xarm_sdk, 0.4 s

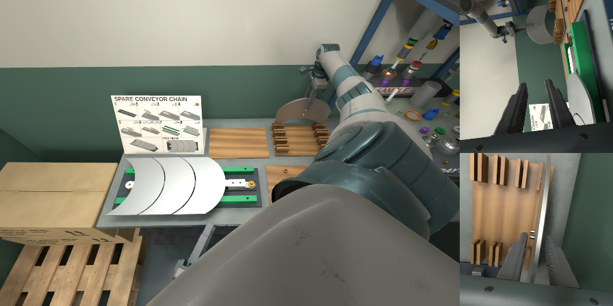R 409 -867 189, 1 0 -100, 74 -68 1, 30. L 282 -126 162, 39 -92 3, 1 -2 -100, 30. Base. Head -43 54. Camera 107 -53 851, 43 -40 -81, -68 -73 0
right.set_servo_cartesian([408.7, -866.7, 189.4, 179.6, -0.1, 47.3])
right.set_gripper_position(202)
left.set_servo_cartesian([282.0, -125.8, 162.2, -88.5, 0.1, -156.9])
left.set_gripper_position(202)
base.move(0.0, 0.0, 0.0)
head.move(-43.0, 54.3)

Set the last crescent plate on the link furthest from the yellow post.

right.set_servo_cartesian([408.9, -867.3, 189.7, 179.5, 0.0, 47.3])
right.set_gripper_position(3)
left.set_servo_cartesian([281.8, -125.7, 162.2, -88.5, 0.1, -156.9])
base.move(-0.1, 0.0, 0.0)
